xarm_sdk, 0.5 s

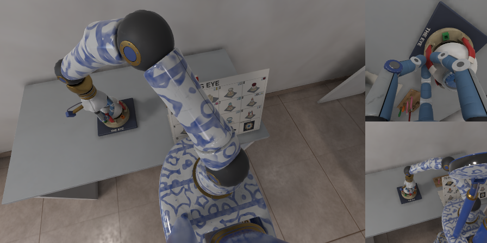R 406 357 138, -4 -1 -100, 100 -1 -4, 12, tips 0 -9 146, 14 8 148, -15 8 149. Base. Head -15 64. Camera 0 135 762, 42 -11 -90, -26 -97 0
arm.set_servo_cartesian([405.8, 357.5, 137.9, -177.6, 0.6, 89.5])
arm.set_gripper_position(70)
arm.move_thumb(0.0, -8.6, 146.4)
arm.move_index(14.3, 7.7, 148.4)
arm.move_middle(-14.6, 8.1, 149.0)
base.move(0.0, 0.0, 0.0)
head.move(-15.0, 63.9)

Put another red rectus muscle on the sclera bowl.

arm.set_servo_cartesian([411.0, 357.0, 135.8, -177.7, 0.6, 89.0])
arm.set_gripper_position(59)
arm.move_thumb(0.0, -8.4, 146.3)
arm.move_index(13.0, 7.7, 147.6)
arm.move_middle(-12.9, 7.4, 148.0)
base.move(-0.1, 0.0, 0.0)
head.move(-14.9, 63.9)
